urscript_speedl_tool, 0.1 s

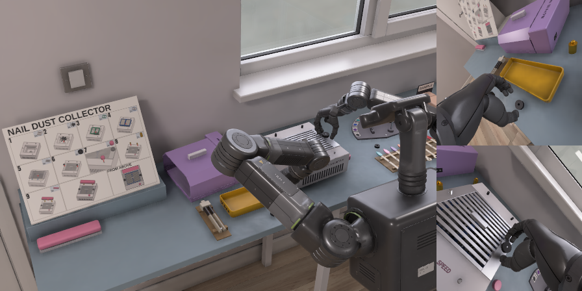R 380 995 1502, 2 100 0, -65 1 76, 39, tips 15 20 124, 24 73 125, 6 73 125, -10 40 66, -21 39 60. L 166 1039 1182, 0 100 0, 100 0 -7, 42, tips 15 -19 124, 24 -75 125, 7 -76 125, -10 -40 66, -21 -38 59. Base. Camera 1099, -1 57 82, 100 2 0

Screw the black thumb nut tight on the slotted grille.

speedl(in_tool([0.000, 0.000, 0.000, 0.00, 0.00, 0.00]), a=5) # right
rq_move(153) # right
set_thumb([0.000, 0.000, 0.000]) # right
set_index([0.000, 0.000, 0.000]) # right
set_middle([0.000, 0.000, 0.000]) # right
set_ring([0.000, 0.000, 0.000]) # right
set_little([0.000, 0.000, 0.000]) # right
speedl(in_tool([0.000, 0.000, 0.000, 0.00, 0.00, 0.00]), a=5) # left
rq_move(144) # left
set_thumb([0.000, 0.000, 0.000]) # left
set_index([0.000, 0.000, 0.000]) # left
set_middle([0.000, 0.000, 0.000]) # left
set_ring([0.000, 0.000, 0.000]) # left
set_little([0.000, 0.000, 0.000]) # left
set_base([0.000, 0.000, 0.00])
